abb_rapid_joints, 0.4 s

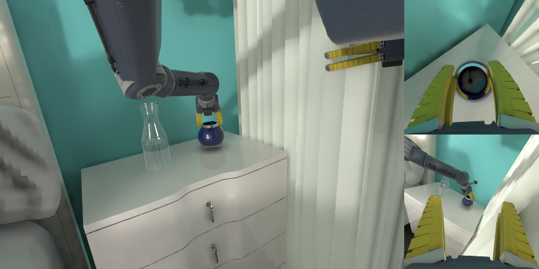R joints 13 37 -22 128 -126 39 -40, 537 -106 355, 59 81 -7, 80 -56 23, 110. L joints 58 22 -64 53 49 -56 -127, 872 249 115, 65 1 -76, 1 -100 0, 70. Camera -109 201 359, 95 9 -29, 6 -99 -10
T_ROB_R: MoveAbsJ [13.4,37.0,-21.9,127.9,-125.7,39.3,-39.7], vmax, fine, tool0;
T_ROB_R: g_MoveTo 110.1;
T_ROB_L: MoveAbsJ [57.7,21.7,-63.7,53.4,49.2,-55.7,-126.8], vmax, fine, tool0;
T_ROB_L: g_MoveTo 69.8;

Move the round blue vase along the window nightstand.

T_ROB_L: MoveAbsJ [54.5,27.4,-62.9,67.2,48.4,-63.2,-118.4], vmax, fine, tool0;
T_ROB_L: g_MoveTo 59.8;
